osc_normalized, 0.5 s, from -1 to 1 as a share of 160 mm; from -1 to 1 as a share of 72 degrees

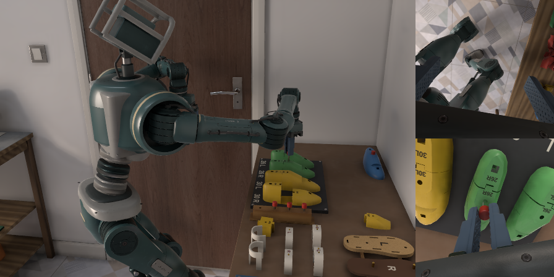R 565 -138 111, 0 -2 -100, 18 98 -2, 13. L 250 120 202, 0 -1 -100, 70 -71 1, 110. Base. Camera -352 -1244 716, 43 83 -36, 88 -48 -4

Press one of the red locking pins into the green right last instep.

[-0.004, 0.001, -0.142, 0.000, 0.000, 0.000, 0.99, 0.000, 0.000, 0.000, 0.000, 0.000, 0.000, -1.00, 0.000, 0.000, 0.000]
